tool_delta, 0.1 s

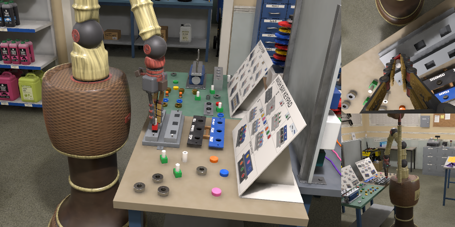R -49 584 1171, 0 100 0, 58 0 81, 12. Base. Camera 1498, 1 43 90, 100 -2 0

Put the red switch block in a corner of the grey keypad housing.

R499499507500500500488
